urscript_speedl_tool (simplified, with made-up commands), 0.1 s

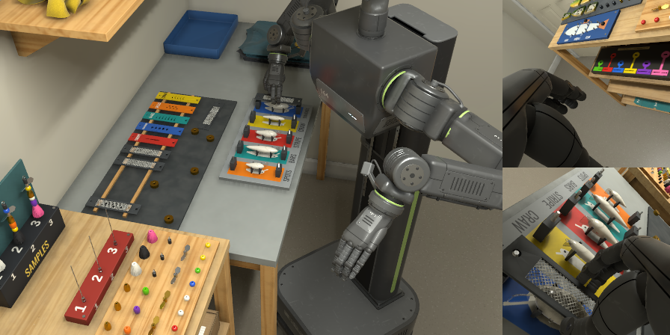R 67 1081 1545, 1 100 -2, -25 -2 -97, 33, tips 13 16 104, 20 62 105, 5 62 105, -8 36 47, -18 35 43. L 181 851 684, 0 100 0, 76 0 65, 81, tips 13 10 103, 18 -89 104, 3 -90 105, -11 -90 102, -24 -88 86. Base. Camera 1963, -1 67 74, 100 2 0

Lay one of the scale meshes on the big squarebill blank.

right: speedl(in_tool([-0.001, 0.000, 0.021, 0.00, 0.00, 0.00]), a=5)
right: rq_move(197)
right: set_thumb([0.000, 0.000, 0.000])
right: set_index([0.000, 0.000, 0.000])
right: set_middle([0.000, 0.000, 0.000])
right: set_ring([0.000, 0.000, 0.000])
right: set_little([0.000, 0.000, 0.000])
left: speedl(in_tool([0.000, 0.000, 0.000, 0.00, 0.00, 0.00]), a=5)
left: rq_move(0)
left: set_thumb([0.000, 0.000, 0.000])
left: set_index([0.000, 0.000, 0.000])
left: set_middle([0.000, 0.000, 0.000])
left: set_ring([0.000, 0.000, 0.000])
left: set_little([0.000, 0.000, 0.000])
set_base([0.000, 0.000, 0.00])
